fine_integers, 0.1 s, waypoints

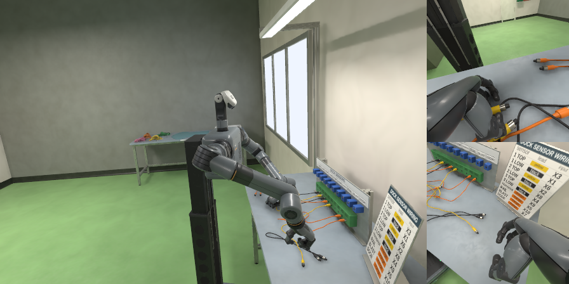R 423 -450 194, -38 17 -91, 89 34 -30, 12, tips 18 26 107, 26 66 109, 6 44 75, -13 40 67. L 303 281 1, 4 46 -89, 92 33 22, 12, tips 17 -26 108, 26 -66 108, 6 -44 75, -13 -40 66. Base. Camera 409 -1435 849, -27 94 -22, 96 26 -9
42335,-45047,19350,-15952,-22044,1170,1218,1757,2627,10745,2573,6626,10857,560,4363,7506,-1311,4038,6686,30293,28070,127,-15801,-23761,-6103,1215,1715,-2647,10790,2574,-6635,10844,560,-4389,7462,-1310,-4013,6649,0,0,0

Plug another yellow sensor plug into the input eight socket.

42388,-44922,19303,-15951,-22038,1183,1253,1752,2633,10744,2572,6667,10855,560,4372,7433,-1333,4044,6853,30427,28175,-52,-15797,-23716,-5986,1268,1498,-2601,10851,2596,-6705,10851,560,-4384,7462,-1328,-4016,6650,-1,-1,4
